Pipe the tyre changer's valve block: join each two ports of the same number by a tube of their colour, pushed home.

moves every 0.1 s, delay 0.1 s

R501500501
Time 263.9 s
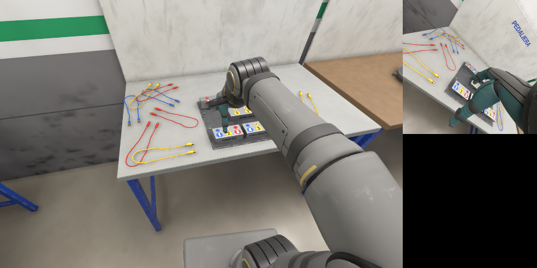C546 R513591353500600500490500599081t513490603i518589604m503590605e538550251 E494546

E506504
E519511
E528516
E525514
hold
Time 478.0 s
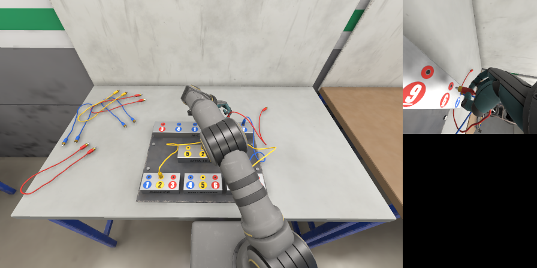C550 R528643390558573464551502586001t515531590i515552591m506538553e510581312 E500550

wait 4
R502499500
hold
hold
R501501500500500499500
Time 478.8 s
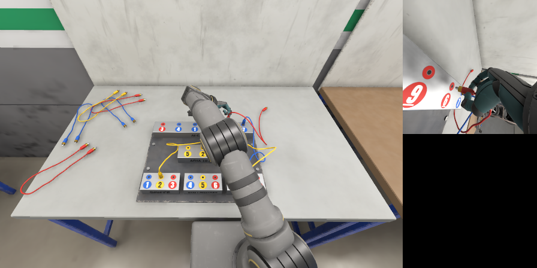C550 R528643390558573464551502586001t515531590i515552591m506538553e510581312 E500550

R501503500500500498500
R501504501
R501505501500500497500
R501504500
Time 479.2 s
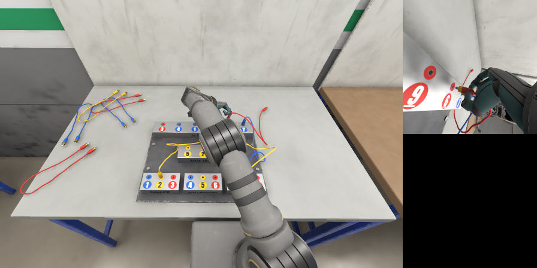C550 R529644390559572464551501586001t515531590i515552591m506538553e509582312 E500550

R501505500
R501504500
R501504500
R500504499
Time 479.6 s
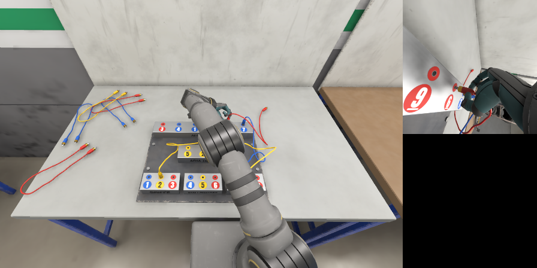C550 R529645390560571464551500586001t514531590i515552591m506538553e509583313 E500550

R500505499
hold
hold
hold
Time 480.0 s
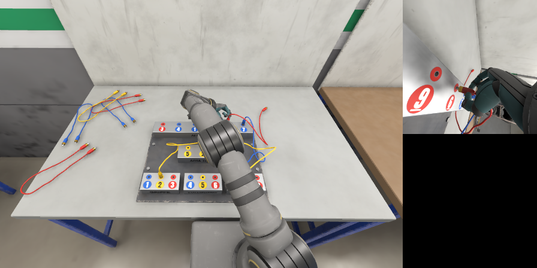C550 R528646390560571464551500586001t514531589i515552591m506538553e509583313 E500550

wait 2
R501504500t503512494i502488494
R501505500t503516491i503484491
R501507500t504516490
R501508500i504483490m500500499
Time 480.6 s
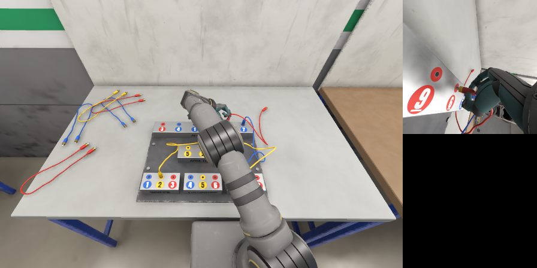C550 R528646390560571464551500586001t514531589i515552591m506538553e509583313 E500550

R501508500
hold
hold
hold
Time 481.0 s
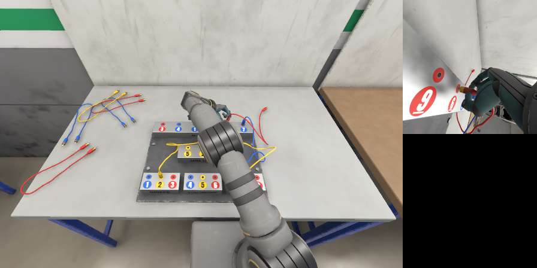C550 R529647391560571464551500586001t513531589i515552591m506538552e509584313 E500550

hold
hold
R501506500
R501508500t505523484i505478484
R501509500t506525481i506476481
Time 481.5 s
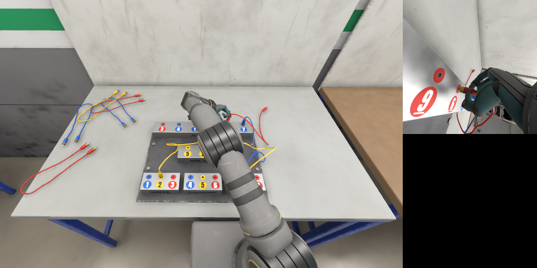C550 R529648391560571464551499586001t513531589i515552591m506538552e509584313 E500550

R500510500
R500510500i506475481
R500510500
Rt507525481
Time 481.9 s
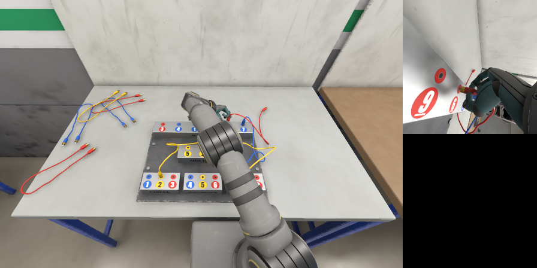C550 R529648391561571465551499586000t512532589i515552591m506538552e508585314 E500550

hold
hold
hold
R499508499
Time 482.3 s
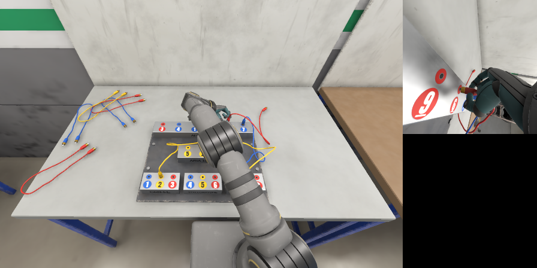C550 R529648391560571465551499586000t511532589i515552591m506538552e508585314 E500550

R498508498
R497508497
R496508497
hold
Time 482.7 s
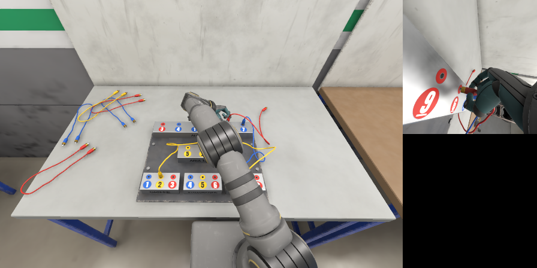C550 R528648391560571465551499586000t511533589i515553591m506538552e508585314 E500550

hold
hold
R497509498
R496510498
R496511497
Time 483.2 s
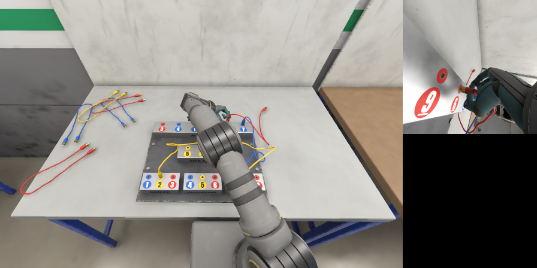C550 R528649390561571465552499586000t510533589i515553591m506538552e508585314 E500550

R495512497
hold
hold
R496512498
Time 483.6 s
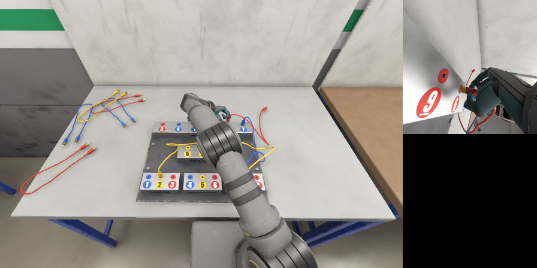C550 R528649390561571465552498586000t510533589i515553592m506538552e507585314 E500550

R495513497
R496511498i507474479
R495511497
hold
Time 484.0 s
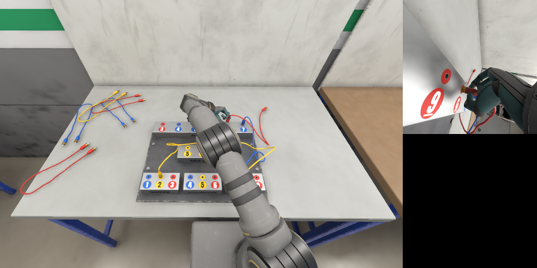C550 R528650390561571465552498586000t510534589i515553592m506538552e507585314 E500550

hold
R499505499498500501500
R501500500499500500500t507519486i505478485
R502499501t502507496i501491496
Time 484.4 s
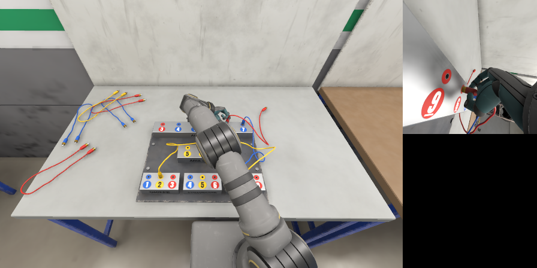C550 R527650390561571465552498586000t510534589i515553592m506538552e507585314 E500550

Rt500499500i500500501
Ri500501500
Rt500498500i500502500
Rt500498499i500503499
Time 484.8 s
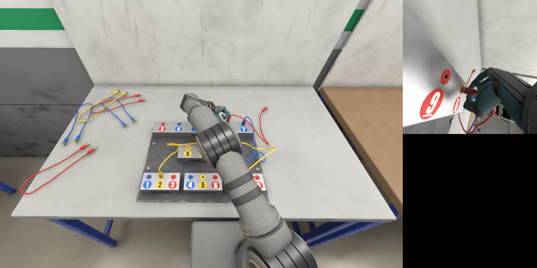C550 R528649390561571465552498586002t510531590i514554592m506538552e508585313 E500550

Rt500493500i499506500m500500501
Rt502486500i499509499m500499505
Rt502488501i499506500m500500506
Rt503492501i500501500m500499507
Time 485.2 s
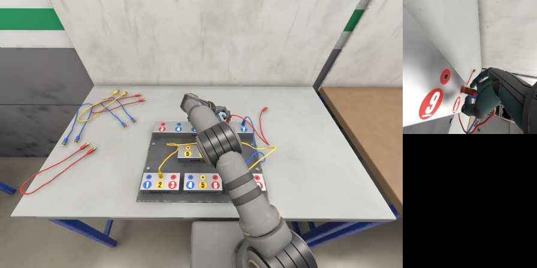C550 R528649390561571464552499586014t511522589i514561592m506537554e508585313 E500550

R501500500t502498501
R500498501m499500505
R498495502m499500506
R492486505m499501506
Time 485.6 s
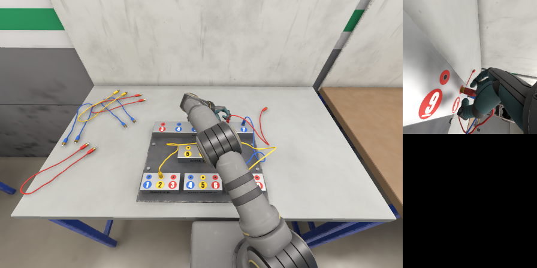C550 R528649390561571464552499586018t513518590i514561592m505536560e508585313 E500550

R487476508m500501506
R484460510m500500501
R485447509m500500498
R489438507
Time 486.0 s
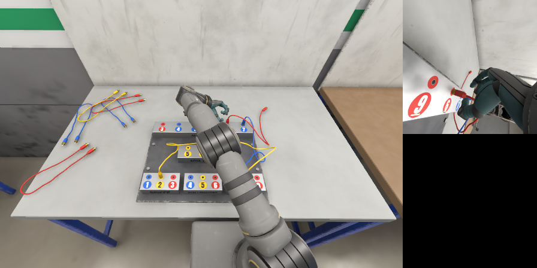C550 R524641393561571464552499586018t513518591i514561592m505537565e508586314 E500550

R492435504
R495439502
R497447501
R499463501
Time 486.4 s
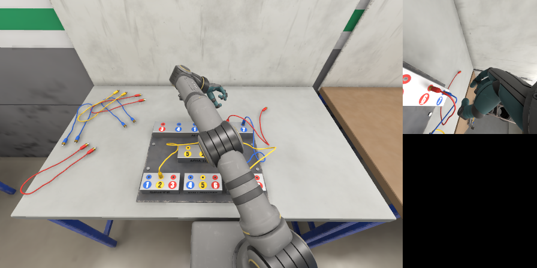C550 R521622394561571465552499586018t513518591i514561592m505537563e509585314 E500550

hold
R501492500
hold
hold
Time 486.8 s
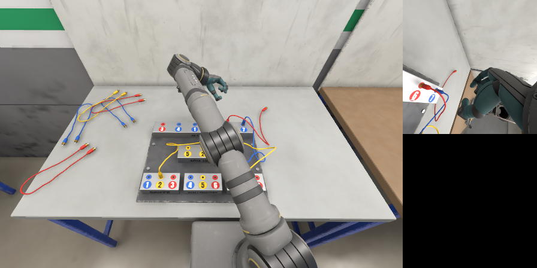C550 R521615394561571464552499586018t513518591i514561592m505537563e510587315 E500550

hold
R507490503500495501500
R515482508500489501500
R533481517500481501500
R549488524500473501500
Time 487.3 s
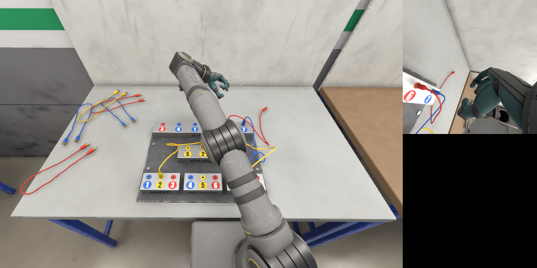C550 R524611397563571470544499590018t513518591i514561592m505537563e511581313 E500550

R561499529500467501500
R564509530500464502500
R561520528500462502500
R556530525500461502500
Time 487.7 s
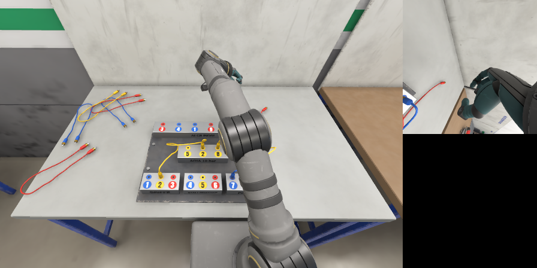C550 R541611405569572489515500599018t513518591i514561592m505537563e518570308 E500550

R551539521500461502500
R547545519500461502500
R545550518500461502500
R544554518499461501500
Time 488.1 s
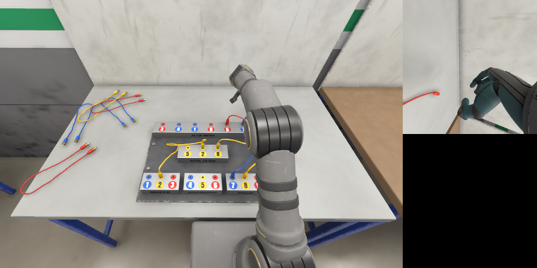C550 R556623413566573517475501597018t513518591i514561592m505537563e530564305 E500550

R543556518499463501500
R543555519500465501500
R542549519502470502500
R540542519503476503500
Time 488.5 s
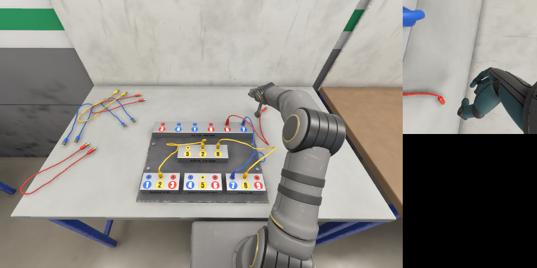C550 R569644420553574541436504577018t513518591i514561592m505537563e560575310 E500550

R535534516503484502500
R528529513
R518522508
hold
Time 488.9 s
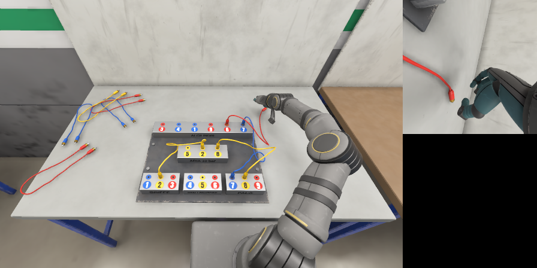C550 R577653424546574549426501567018t513518591i514561592m505537563e575593311 E500550

R504506502
hold
hold
hold
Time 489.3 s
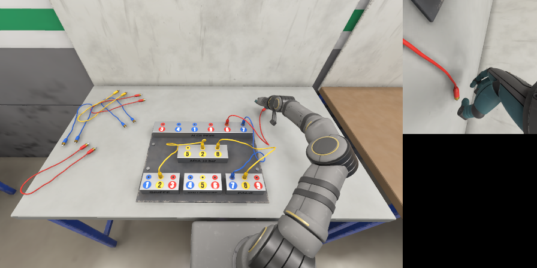C550 R578655425546574549426501567018t513518591i514561592m505537563e576595311 E500550

R500500500
hold
R499500500
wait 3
R504509507500506501500
R508518513500511501500
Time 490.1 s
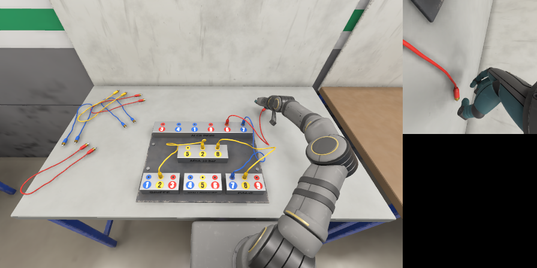C550 R578655425546574549426501567018t513518591i514561592m505537563e576595311 E500550

R508524514500511501500
R506524511500508501500
R503517505
hold
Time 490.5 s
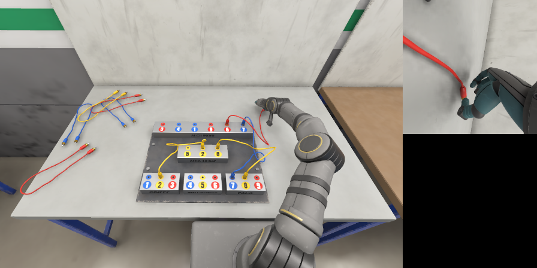C550 R581661428550575545433500574018t513518591i514561592m505537563e571599316 E500550

hold
Rt500503500i500497500
Rt501505500i501495500
Ri501495500
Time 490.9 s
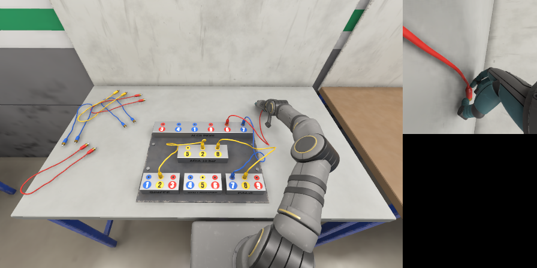C550 R581664429550575544434500575016t513519591i514560592m505537563e571601317 E500550

Ri501495500
Ri500495500
Rt500501500i500495500
Rt500502500i500495500
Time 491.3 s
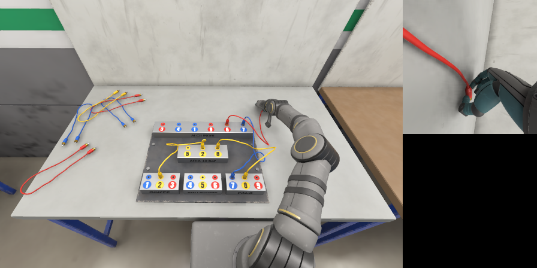C550 R581664429550575544434500575010t514523591i515554592m505537562e571600317 E500550

Rt501503500i501495500
Rt501503500i501495500
Rt501503500i501495500
R501501500t500500499i500498500
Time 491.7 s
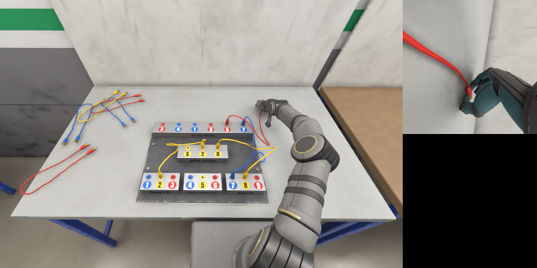C550 R581663429550575544434500575005t515526591i515549592m505537562e571600317 E500550

Rt500503498i501496497m500500499
Rt500507496i501492495m500500497
Rt501511495i502490494
Rm500500497
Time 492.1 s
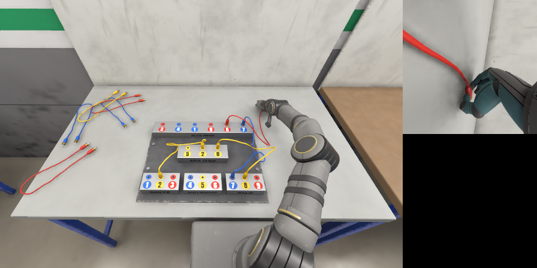C550 R581664429550575544434500575004t515526590i515548591m505537561e571601317 E500550

Rt501511495i502489494m500500497
hold
Rm500500497
hold
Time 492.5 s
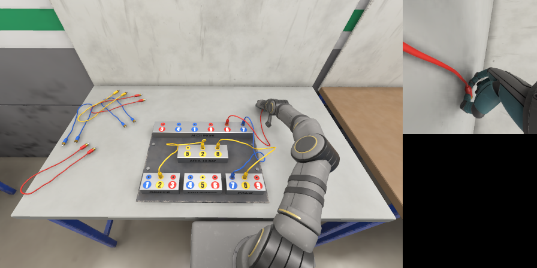C550 R581663429550575544434500575002t514527589i519548591m505537557e571600317 E500550

hold
R507494493500504499500t503510496m501500498
R515487486499509499500
R527485476499518499500
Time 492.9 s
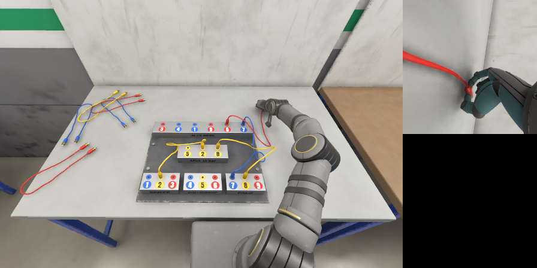C550 R582663428551575543435500576002t514528589i519548591m505537555e571600316 E500550

R537485469499527500500i499489494m500501498
R544488465500533500500t503506498i498492496
R547487465501537500500t502508497i499491495
R546486466501538500500t502509496
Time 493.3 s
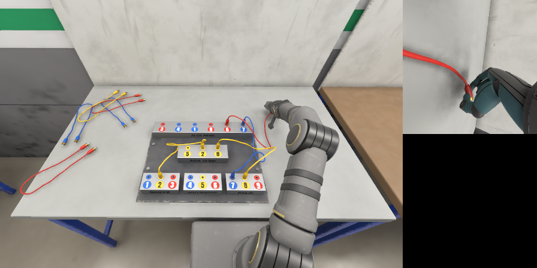C550 R594660417561575524461501592003t516527590i515548592m506538553e557584317 E500550

R542487468501538499500t501511495i502490494
R536488468501538499500
R531491467501538499500
R525493465501538499500
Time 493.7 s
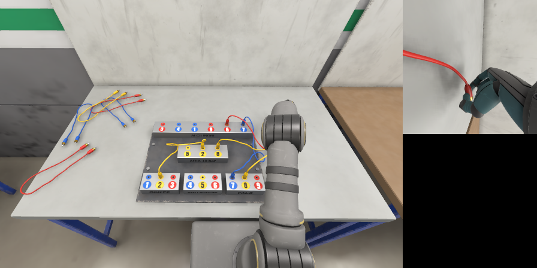C550 R605657407566575503495501600003t516527590i515548592m506538553e545583319 E500550

R521495463500538499500
R515496462500537499500
R510497460499537499500
R504499459499537499500
